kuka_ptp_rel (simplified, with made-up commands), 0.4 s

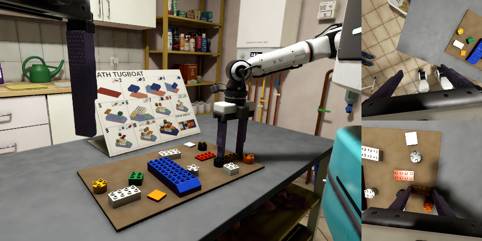R joints 73 99 -91 120 -96 73 -119, 298 -461 27, 0 0 -100, -63 -77 0, 69. L joints 113 29 -95 99 -69 93 -110, 429 99 234, 0 0 -100, 0 -100 0, 128. Torso joints 341. Base. Camera 236 251 318, 30 -92 -26, -95 -32 3

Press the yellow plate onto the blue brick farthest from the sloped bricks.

R: PTP_REL {A1 -0.05, A2 -0.06, A3 0.06, A4 0.08, A5 -0.24, A6 0.16, A7 0.10}
R: GRIP(16.9)
